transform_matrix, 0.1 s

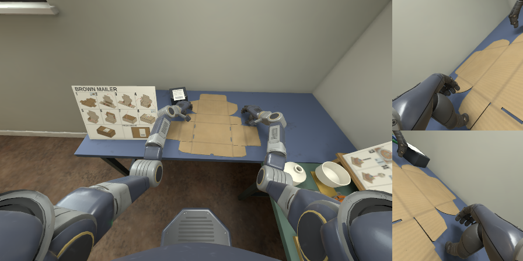R 694 -319 809, 35 11 -93, 89 27 37, 54, tips 20 13 124, 21 82 125, 4 82 125, -12 83 122, -27 85 109. L 726 53 813, 33 -17 -93, -83 42 -37, 57, tips 15 -10 124, 21 -82 126, 4 -82 125, -12 -83 122, -28 -85 109. Base. Head 0 53. Camera 110 -1 1432, 60 0 -80, 0 -100 0
right matrix: -0.295 0.887 0.354 0.694 0.955 0.273 0.113 -0.319 0.004 0.372 -0.928 0.809; gripper: 0.054; thumb: 0.020 0.013 0.124; index: 0.021 0.082 0.125; middle: 0.004 0.082 0.125; ring: -0.012 0.083 0.122; little: -0.027 0.085 0.109
left matrix: -0.450 -0.830 0.330 0.726 -0.893 0.417 -0.169 0.053 0.003 -0.371 -0.929 0.813; gripper: 0.057; thumb: 0.015 -0.010 0.124; index: 0.021 -0.082 0.126; middle: 0.004 -0.082 0.125; ring: -0.012 -0.083 0.122; little: -0.028 -0.085 0.109
base: 0.000 0.000 0.000
head: 0.001 0.918

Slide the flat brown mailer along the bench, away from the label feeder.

right matrix: -0.291 0.886 0.361 0.693 0.957 0.269 0.110 -0.320 0.000 0.377 -0.926 0.805; gripper: 0.056; thumb: 0.015 0.011 0.124; middle: 0.004 0.083 0.125; ring: -0.012 0.084 0.122; little: -0.027 0.084 0.110
left matrix: -0.452 -0.827 0.333 0.727 -0.892 0.419 -0.169 0.054 0.000 -0.374 -0.928 0.805; gripper: 0.056; thumb: 0.015 -0.011 0.124; index: 0.021 -0.083 0.126
